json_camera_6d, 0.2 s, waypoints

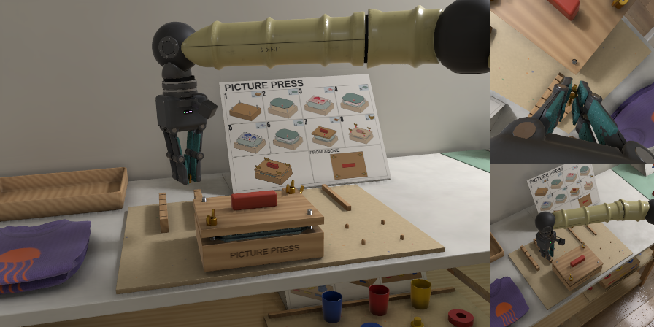R -113 16 891, 4 97 26, -85 17 -50, 13. Base. Camera 376, -4 -96 -26
{"arm": {"position": [-0.113, 0.016, 0.891], "rotation": [0.523, 0.199, -0.829, -0.852, 0.168, -0.497], "gripper": 0.013}, "base": [0.000, 0.000, 0.000]}

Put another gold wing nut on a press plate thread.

{"arm": {"position": [-0.108, 0.018, 0.888], "rotation": [0.520, 0.198, -0.831, -0.853, 0.165, -0.494], "gripper": 0.000}, "base": [0.000, 0.000, 0.000]}
